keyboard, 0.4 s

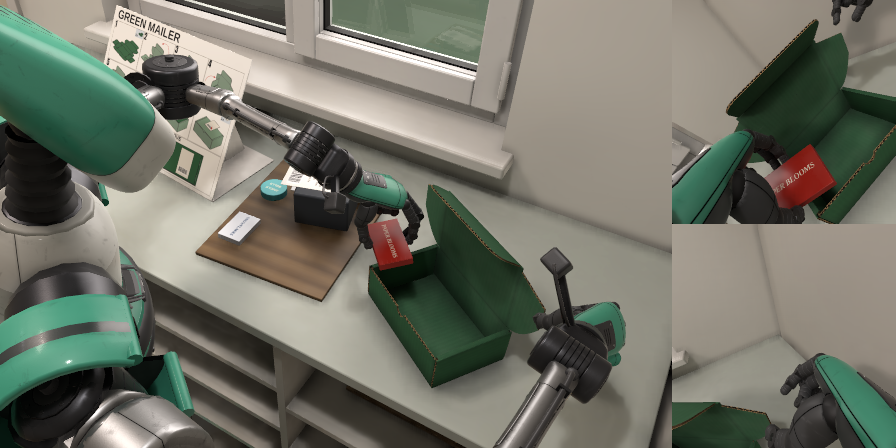R 309 649 554, -16 69 70, 97 0 22, 24, tips 15 19 124, 15 74 126, 6 43 74, -10 40 66, -21 39 59. L 94 707 768, 12 99 2, -98 12 -16, 50, tips 15 -14 124, 23 -80 125, 6 -79 125, -10 -43 56, -22 -41 51. Base. Camera 1618, 1 66 75, 100 -1 0

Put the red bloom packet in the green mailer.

L> d53 f9 s83 q12 l1 x15
